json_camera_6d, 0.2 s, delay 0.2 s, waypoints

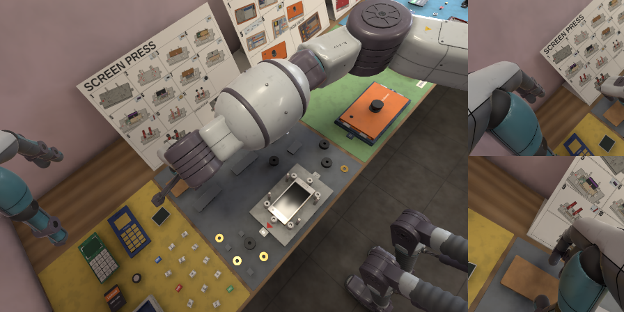R -138 49 681, 12 47 87, -65 -63 43, 34, tips 24 21 138, 23 96 140, 8 54 93. L -281 56 371, 10 47 88, 43 77 -47, 119, tips 21 14 152, 30 -130 154, 6 -130 154. Camera 648, -10 -47 -88
{"right": {"position": [-0.138, 0.049, 0.681], "rotation": [-0.749, 0.621, -0.230, -0.652, -0.627, 0.427], "gripper": 0.034, "thumb": [0.024, 0.021, 0.138], "index": [0.023, 0.096, 0.140], "middle": [0.008, 0.054, 0.093]}, "left": {"position": [-0.281, 0.056, 0.371], "rotation": [0.896, -0.425, 0.127, 0.432, 0.771, -0.467], "gripper": 0.119, "thumb": [0.021, 0.014, 0.152], "index": [0.030, -0.130, 0.154], "middle": [0.006, -0.130, 0.154]}}

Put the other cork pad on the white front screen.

{"right": {"position": [-0.139, 0.050, 0.686], "rotation": [-0.749, 0.617, -0.239, -0.653, -0.630, 0.420], "gripper": 0.034, "thumb": [0.023, 0.020, 0.138], "index": [0.023, 0.096, 0.140], "middle": [0.008, 0.054, 0.093]}, "left": {"position": [-0.280, 0.055, 0.371], "rotation": [0.896, -0.426, 0.126, 0.432, 0.772, -0.466], "gripper": 0.119, "thumb": [0.021, 0.013, 0.152], "index": [0.030, -0.130, 0.154], "middle": [0.006, -0.130, 0.154]}}
